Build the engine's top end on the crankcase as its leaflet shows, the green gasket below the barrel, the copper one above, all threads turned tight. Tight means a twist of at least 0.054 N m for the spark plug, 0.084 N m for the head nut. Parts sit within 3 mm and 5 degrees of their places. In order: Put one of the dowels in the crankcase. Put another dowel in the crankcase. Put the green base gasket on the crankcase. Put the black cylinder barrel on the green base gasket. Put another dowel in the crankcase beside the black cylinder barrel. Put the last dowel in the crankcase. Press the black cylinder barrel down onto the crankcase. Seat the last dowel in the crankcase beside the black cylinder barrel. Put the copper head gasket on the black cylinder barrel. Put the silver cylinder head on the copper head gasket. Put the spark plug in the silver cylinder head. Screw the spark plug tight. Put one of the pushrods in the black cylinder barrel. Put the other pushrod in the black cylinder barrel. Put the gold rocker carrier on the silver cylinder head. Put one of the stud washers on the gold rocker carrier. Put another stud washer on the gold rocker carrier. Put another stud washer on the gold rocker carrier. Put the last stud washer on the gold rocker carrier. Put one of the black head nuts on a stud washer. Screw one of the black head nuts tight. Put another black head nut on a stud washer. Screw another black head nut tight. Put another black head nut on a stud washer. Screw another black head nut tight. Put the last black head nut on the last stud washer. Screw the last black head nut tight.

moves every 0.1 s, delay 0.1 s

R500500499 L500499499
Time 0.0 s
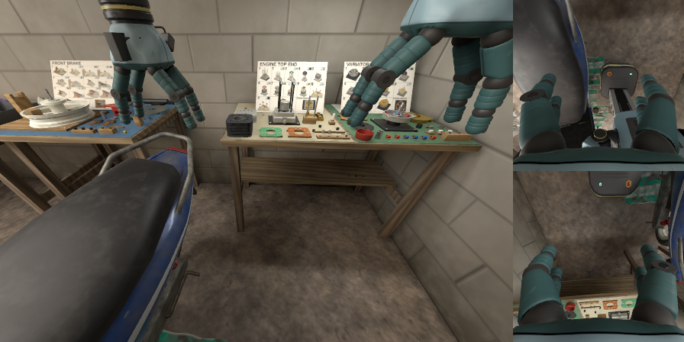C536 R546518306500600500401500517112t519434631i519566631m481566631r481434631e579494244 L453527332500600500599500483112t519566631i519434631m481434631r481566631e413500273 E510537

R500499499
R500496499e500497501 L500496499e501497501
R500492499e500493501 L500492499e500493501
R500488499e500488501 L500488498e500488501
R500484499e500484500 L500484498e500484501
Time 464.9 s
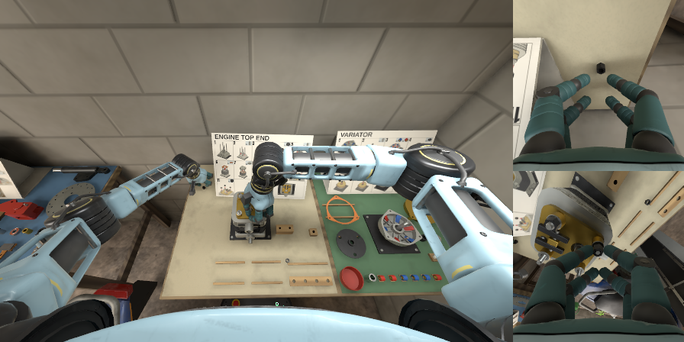C551 R497625308487599489565500424014t518485632i519515631m481509630r481492629e579564300 L433669370502594534400500505022t519519631i519481631m481481631r481519631e408588285 E500552

R510499494500422500500t500497499i500501499m500506501r500493501
R510499496500421500500t500499500i500499500m500504501r500495501
R511500499500421500500t500501500m500503501
R511500501500421500500r500498501
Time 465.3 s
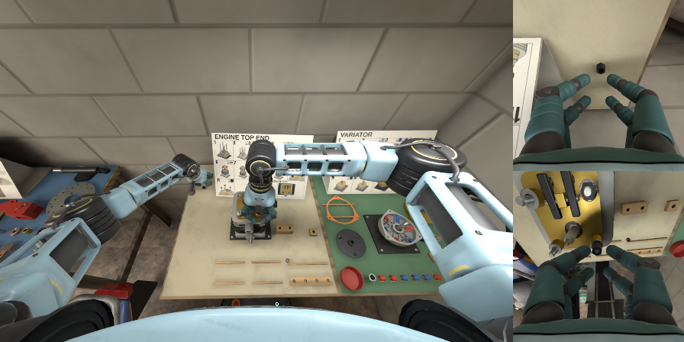C551 R500625307501599483600500502020t518482631i519518631m481515630r481485630e575562302 L433669370502594534400500505022t519519631i519481631m481481631r481519631e408588285 E500552

R510499504500422500500
R509499505500422500500 L501499499
R507499507500422500500
R505499508500422499500
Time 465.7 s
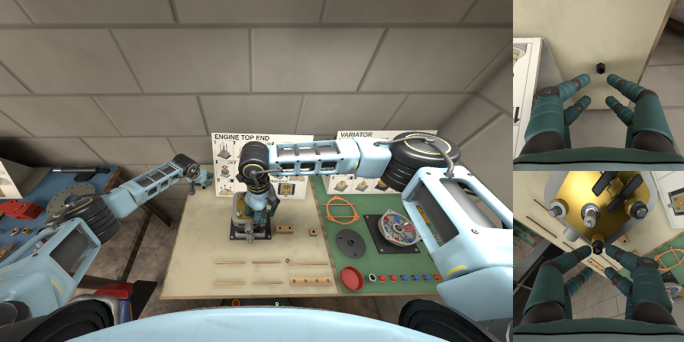C551 R504625308513599490561500579018t518483631i519517631m481517631r481483631e572560303 L433669370502594534400500505022t519519631i519481631m481481631r481519631e408588285 E500552

R503500509500422499500t500504500i500495500m500495500r500505500
R501499510500421500500
R500500506500448500500m500495500r500505500
R501499500500496500500t500504501i500501500m500496500r500504500
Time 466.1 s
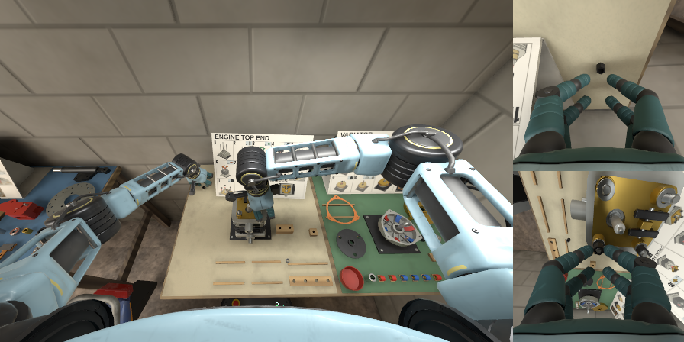C551 R504625312516599504477500597012t518486631i519514631m481513631r481487631e570556304 L433669370502594534400500505022t519519631i519481631m481481631r481519631e408588285 E500552

R502500493500540500500t501500500i500498499m500499499r500501499
R501500490500565500500t500504498i500491496m500492496r500508496
R499500489500575500500t500509495i500483493m500486493r500514493e501508499
R497500489500578500500t500512494i500480491m500483491r500517491
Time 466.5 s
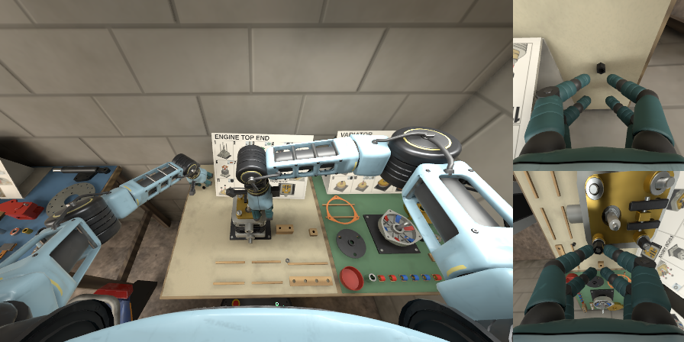C551 R504625310517599497515500599010t519487631i519513631m481509629r481491629e570557304 L433669370502594534400500505022t519519631i519481631m481481631r481519631e408588285 E500552

R495499490500578500500m500487494r500513494
R493499492500578500500i500482492
R492499494500578500500
R491499496500579500500
